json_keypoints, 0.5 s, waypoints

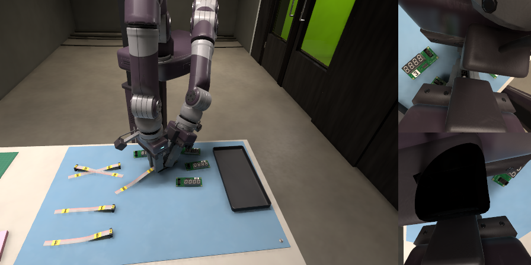R 241 -447 25, 3 8 -100, 95 -32 0, 16. L 256 -410 21, -18 -51 -84, -94 33 0, 18. Camera 580 -870 556, -34 73 -59, 88 47 7
{"right": {"points": [236.9, -456.2, 144.4, 223.6, -440.7, 24.8, 257.8, -452.5, 24.9]}, "left": {"points": [277.8, -348.0, 122.2, 238.4, -403.3, 21.4, 274.4, -415.8, 21.4]}}

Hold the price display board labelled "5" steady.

{"right": {"points": [237.3, -455.2, 144.5, 231.3, -443.3, 24.8, 250.1, -449.9, 24.9]}, "left": {"points": [277.3, -347.9, 112.2, 246.9, -406.2, 11.4, 265.9, -412.8, 11.4]}}
